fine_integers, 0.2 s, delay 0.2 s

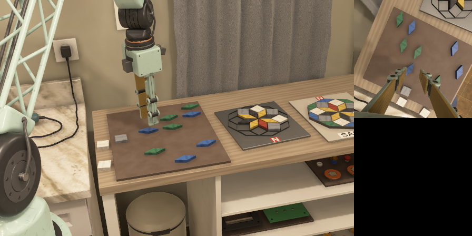R 600 454 82, 2 0 -100, -9 -100 0, 49. Camera -43 -733 792, 47 74 -48, 83 -56 -6
60016,45422,8238,31353,-1373,339,4895

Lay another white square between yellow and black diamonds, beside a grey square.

49864,48409,7320,30879,-5954,-20,4895
